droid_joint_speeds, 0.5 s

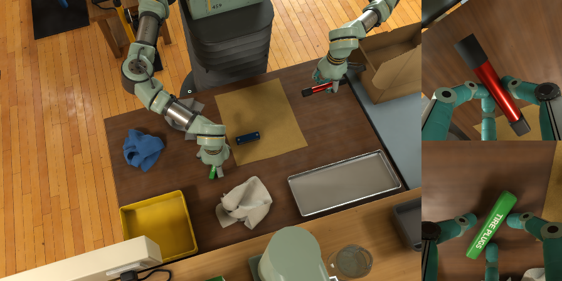R joints 93 27 -107 71 125 -91 9, 604 -199 815, 0 0 -100, 50 87 0, 46, tips 0 -31 147, 26 16 146, -27 16 146. L joints 83 51 -79 114 129 -119 -76, 452 252 874, 0 0 -100, 100 2 0, 12, tips 0 22 147, 6 -8 142, -5 -9 143. Torso joints 279. Base. Camera 1037 -252 1953, -42 5 -91, 27 96 -7

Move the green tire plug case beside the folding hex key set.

[0.00, 0.00, 0.00, 0.00, 0.00, 0.00, 0.00, 0.76, 0.000, 0.016, 0.000, -0.009, -0.006, 0.000, 0.012, -0.007, 0.000, 0.00, 0.00, 0.00, 0.00, 0.00, 0.00, 0.00, 1.00, 0.000, 0.000, 0.000, 0.000, 0.000, 0.000, 0.000, 0.000, 0.000, 0.000, 0.000, 0.000, 0.000]
